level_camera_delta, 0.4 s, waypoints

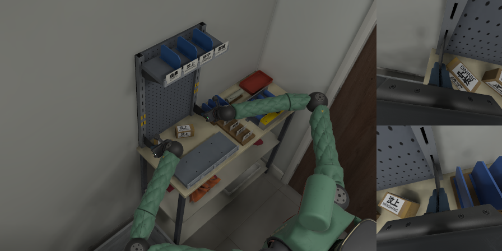R 213 1569 1418, -51 67 54, 73 0 68, 4. L -64 1567 1158, -51 67 54, 73 0 69, 4. Base. Camera 1656, 6 76 64, 100 -8 0

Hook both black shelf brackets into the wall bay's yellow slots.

R500494500500500500497 L499494501500500500497 B500500500
